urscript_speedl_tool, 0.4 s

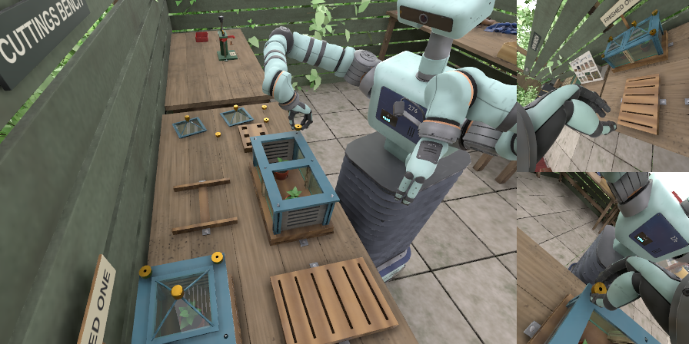R 132 511 761, -6 99 9, 98 4 21, 17, tips 12 25 104, 20 53 105, 5 55 105. L 289 397 353, 0 100 0, 48 0 88, 17, tips 13 -24 105, 20 -54 105, 5 -54 105. Base. Camera 690, -1 69 72, 100 1 0

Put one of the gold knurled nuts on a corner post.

speedl(in_tool([0.001, -0.003, 0.012, -0.07, 0.01, -0.01]), a=5) # right
rq_move(250) # right
set_thumb([-0.004, -0.011, 0.003]) # right
set_index([0.000, 0.003, 0.001]) # right
set_middle([0.000, 0.003, 0.003]) # right
speedl(in_tool([0.000, 0.000, 0.000, 0.00, 0.00, 0.00]), a=5) # left
rq_move(201) # left
set_thumb([0.000, 0.000, 0.000]) # left
set_index([0.000, 0.000, 0.000]) # left
set_middle([0.000, 0.000, 0.000]) # left
set_base([0.000, 0.000, 0.000])
